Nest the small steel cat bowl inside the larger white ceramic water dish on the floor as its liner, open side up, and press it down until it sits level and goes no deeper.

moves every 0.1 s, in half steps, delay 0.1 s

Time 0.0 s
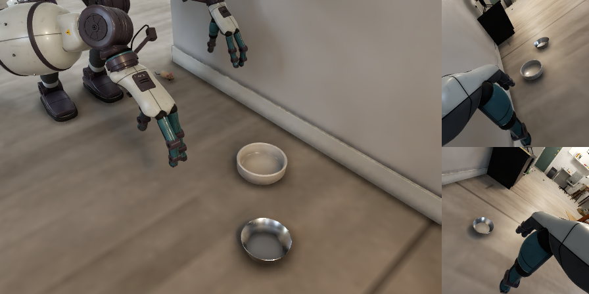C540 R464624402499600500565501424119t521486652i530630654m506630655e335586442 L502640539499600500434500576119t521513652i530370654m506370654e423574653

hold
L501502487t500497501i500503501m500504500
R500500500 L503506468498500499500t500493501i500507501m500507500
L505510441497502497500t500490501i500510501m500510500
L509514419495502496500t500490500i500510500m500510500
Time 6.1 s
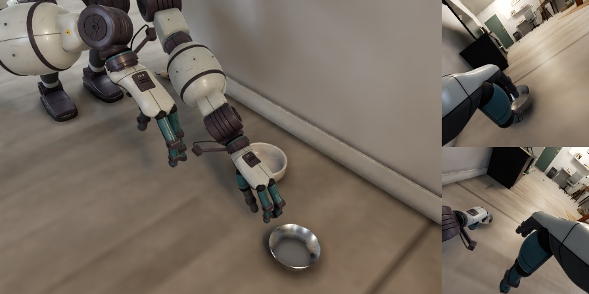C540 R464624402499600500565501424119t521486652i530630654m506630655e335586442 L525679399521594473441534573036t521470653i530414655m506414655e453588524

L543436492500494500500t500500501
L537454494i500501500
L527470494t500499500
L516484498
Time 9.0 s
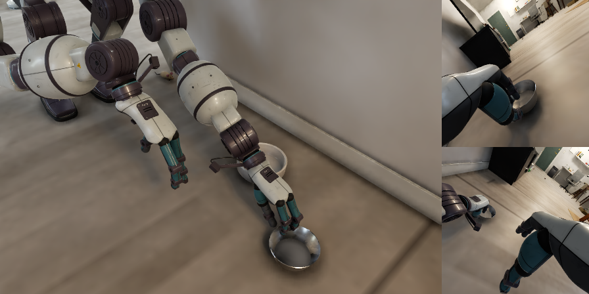C540 R464641402499600500565501424119t521486652i530630654m506630655e345613466 L537692395522594474439534571022t522463653i530422655m506421655e457600516

L504514495t500496500i500505500m500505500e510484481
L503506499t500495500i500505500m500505500e505492489
L500504500t500495500i500505500m500506500e502498496
Lt500495500i500505500m500506500
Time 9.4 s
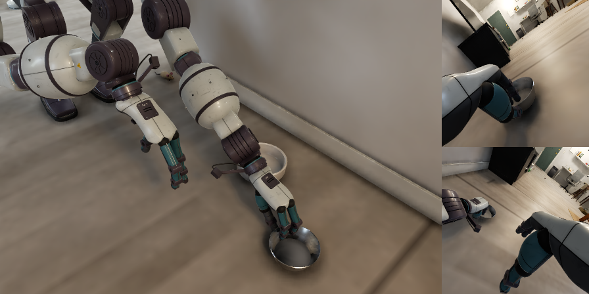C540 R464641402499600501565501424119t521486652i530630654m506630655e345613466 L538695394522594474439534571010t522458653i530428655m506428655e459596511

Lt500495500i500506500m500506500
Lt500495499i499503499m500502499
Lt501485494i499509496m500505496
Lt502474489i499515493m501508495
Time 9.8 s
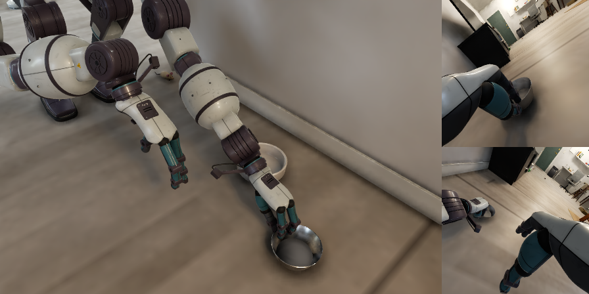C540 R464641402499600501565501424119t521486652i530630654m506630655e345613466 L538695394522594474439534571001t522454654i530433655m506432655e459596511

L500498500500498500500t502478491i500514494
Lt502478492
Li499514494
L502500501
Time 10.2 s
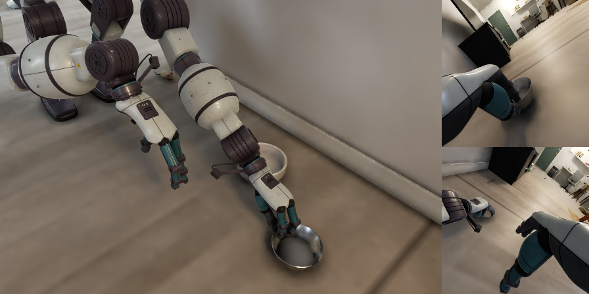C540 R464641402499600501565501424119t521486652i530630654m506630655e345613466 L538695394523594474438534571000t522452653i531434654m507433654e458596511

L504488502
L502474505e512520542
L497456516e517534577
L489444530t503477490i500515493m500509496e509544595
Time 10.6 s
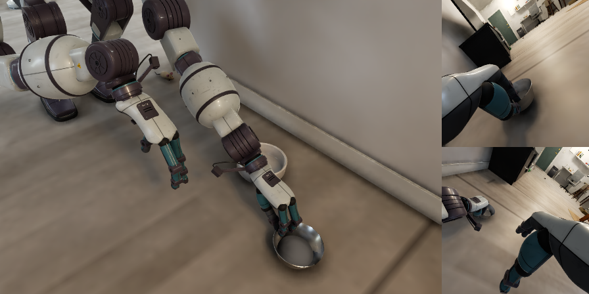C540 R464641402499600501565501424119t521486652i530630654m506630655e345613466 L538692395523594475438534571000t521452653i529434654m507433654e460600519

L482434553499496502500t504474489i500518492m500510495e490550609
L478434573500492500500t504471487i499520491m500511495e474550613
L479440589500488500500t504469486i498520490m500512494e465544611
L480450598498486499500e481534616
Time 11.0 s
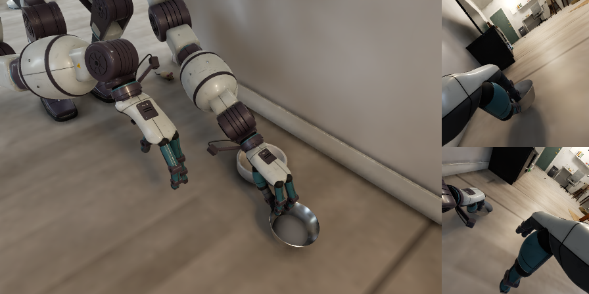C540 R464641402499600501565501424119t521486652i530630654m506630655e345613466 L534678407523594476436534569000t522452652i531434654m506433654e457610542

L480460602498486499500i499521490e508522625
L479466604500486500500e522510627
L477472605500486500500e504508613
L477476605500486500500e464514595
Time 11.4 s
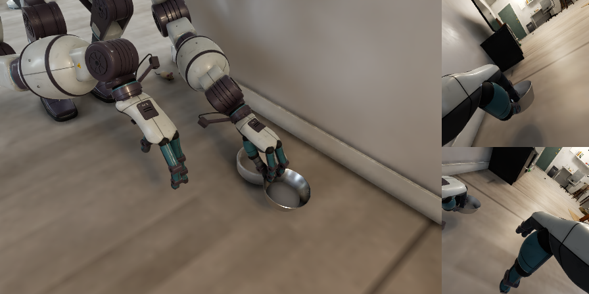C540 R464641402499600501565501424119t521486652i530630654m506630655e345613466 L531671425525594477430534563000t521451652i530434654m505433654e458613561

L478484608500484500500
R500500500 L480486609501484498500
L482492610501484498500
L481496605501486498500
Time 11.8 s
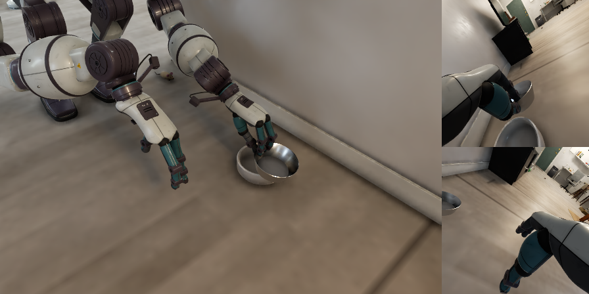C540 R464641402499600501565501424119t521486652i530630654m506630655e345613466 L525666450527594480423534554000t521452652i530434654m505433654e446616585

L485502591501488498500e458496569
L488504573501492498500
L495506552
L497508533
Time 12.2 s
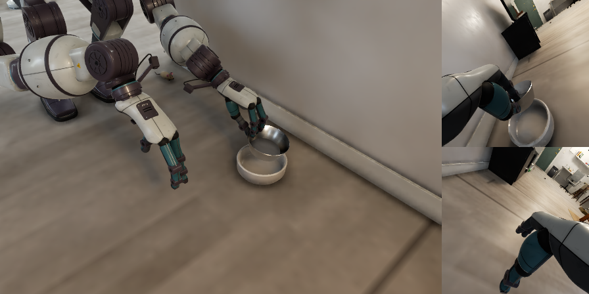C540 R464641402499600501565501424119t521486652i530630654m506630655e345613466 L522666466529594482420534549000t521452652i530434654m505433654e440615595

L499506517500498500500
L499502506
hold
hold
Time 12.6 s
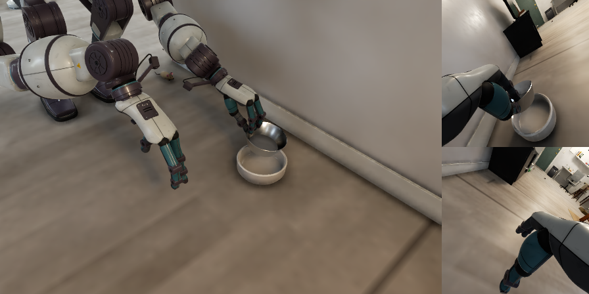C540 R464641402499600501565501424119t521486652i530630654m506630655e345613466 L521667471529594482419534548000t521452652i530434654m505433654e438615599

L497510501
L495524502
L492540503
L495550502502500501500
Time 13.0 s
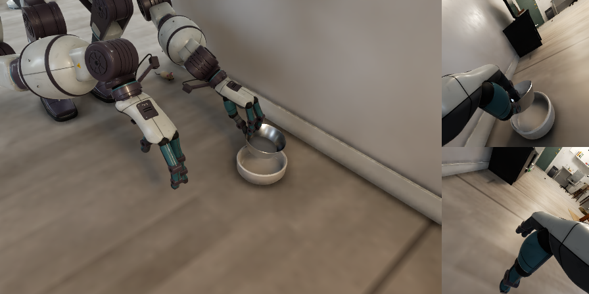C540 R464641402499600501565501424119t521486652i530630654m506630655e345613466 L520671471529594482419534548000t521452652i530434654m505433654e437615598

L497550501504500506500
L503544499508500512500
L503538499509500515500e535498489
L503534499507500514500t506469486e534496491
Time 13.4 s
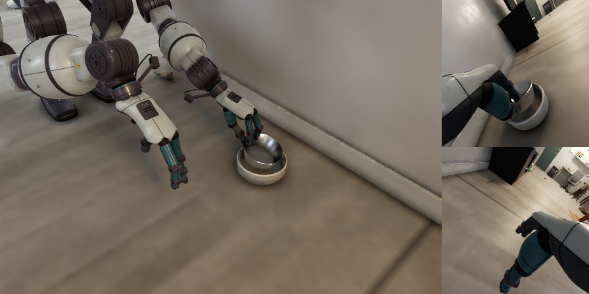C540 R464641402499600501565501424119t521486652i530630654m506630655e345613466 L520681471523596486418527550000t521452652i530434654m505433654e437615596

L503526499506500511500
L500520500505500509500
L500512500504500506500
L502508501503500503500
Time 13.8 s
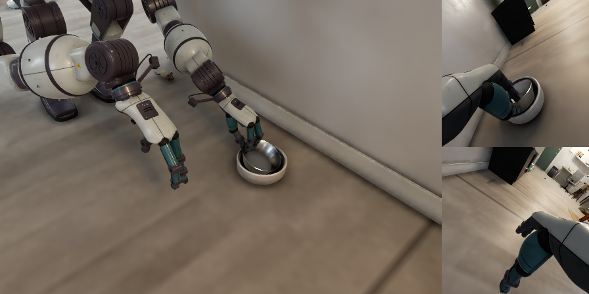C540 R464641402499600501565501424119t521486652i530630654m506630655e345613466 L520686472516598490416519551000t521452652i530434654m505433654e443615593

L502506501501500503500
hold
L500500500
hold
Lt505476490i499516493m501508496
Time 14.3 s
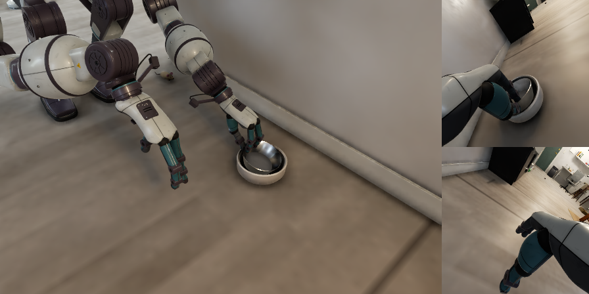C540 R464641402499600501565501424119t521486652i530630654m506630655e345613466 L520687472515598491416518551000t521452652i530434654m505434654e443615593

Lt501492498i499505498m500503499
Lt500501500i499500500m500499500
L500498500i500499500
Lm500499500
L500496500t500500499i500499500m500499500
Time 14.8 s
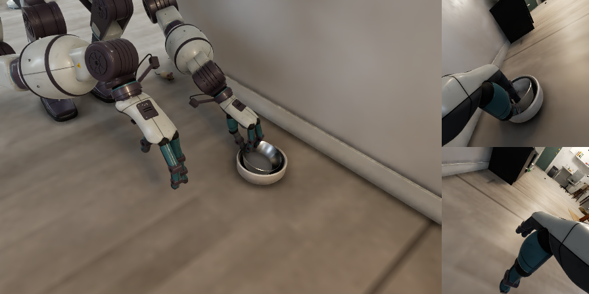C540 R464641402499600501565501424119t521486652i530630654m506630655e345613466 L520687472515598491416518551002t521454653i530432654m505432654e443615593

Lt500502500i500497500m500497500
L500498500t500506500i500492500m500491500
Lt500507500i500493500m500493500
Lt500504500
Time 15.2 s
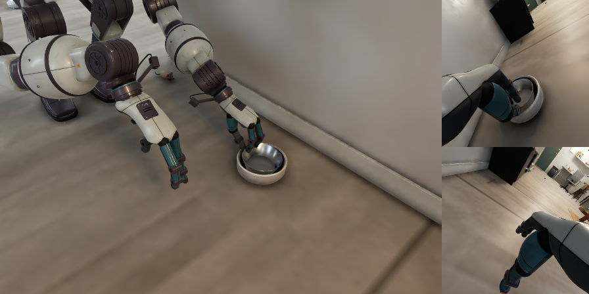C540 R464641402499600501565501424119t521486652i530630654m506630655e345613466 L520686472515598491416518551008t521457653i530429654m505428654e443615593

hold
L500500500502500501500t500501500i499498500m500498500
L503500499504500506500t500505500i499494500m500494500
L505498498506500511500t500508500i500491500m500491500
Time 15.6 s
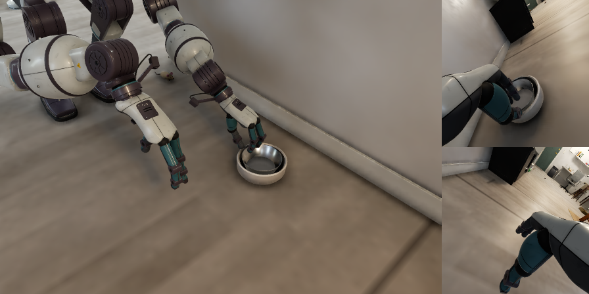C540 R464641402499600501565501424119t521486652i530630654m506630655e345613466 L520686472514599492416517551018t521461653i530423654m505423654e444615593

L507498499507500514500t500510500i500490500m500490500
L507498499509500515500t501511500i500489500m500490500
L505502498509500515500t500511500i500489500m500489500
L505506498507500514500t500511500i500489500m500489500
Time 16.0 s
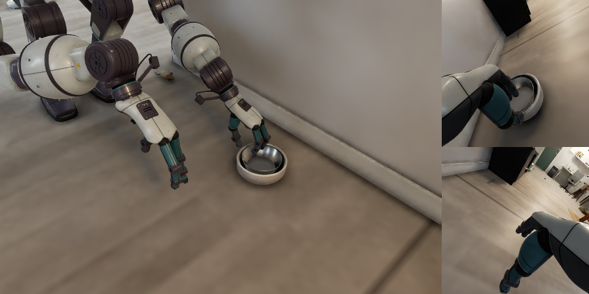C540 R464641402499600501565501424119t521486652i530630654m506630655e345613466 L521686471504600498414504552047t521476653i530408654m505408654e450614590

L503512497505500509500t500511500i500490500m500489500
L502518501t500511500i500490500m501490500
L500530500t500510500i500491500m501491500
L500538500
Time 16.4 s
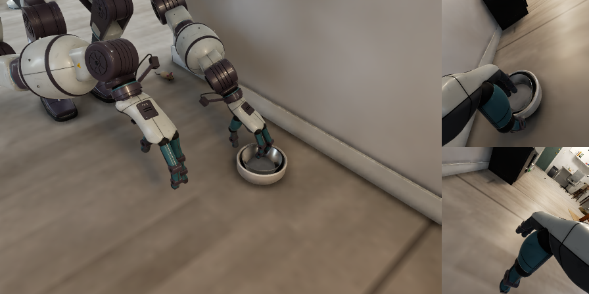C540 R464641402499600501565501424119t521486652i530630654m506630655e345613466 L521690471500600500414500552074t521489653i530395654m506394655e452614588

L501536498m500497500e501502492
L500528500e502502494
L499522502e499500497
L495518502
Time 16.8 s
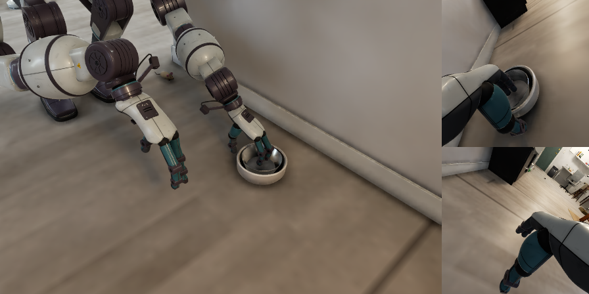C540 R464641402499600501565501424119t521486652i530630654m506630655e345613466 L521697471500600500414500552080t521492653i530392654m506392654e452614587

L497514503
L497510503
L497510503
hold
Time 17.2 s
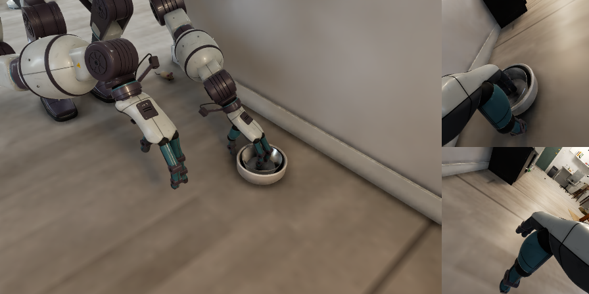C540 R464641402499600500565501424119t521486652i530630654m506630655e345613466 L521698472501600500414501552080t521492653i530392654m506391654e451614586

hold
L497494501
L496476500
L496444498
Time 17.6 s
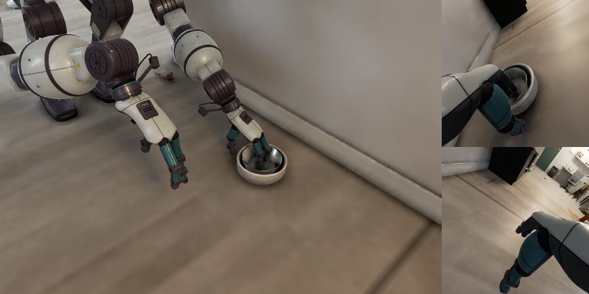C540 R464641402499600501565501424119t521486652i530630654m506630655e345613466 L520696472500600500414500552080t521492653i530392654m506391654e451614587

L494418499
L486402496498500499500e505496524
L478400495497500497500e499498523
L466404494498500495500e488500519
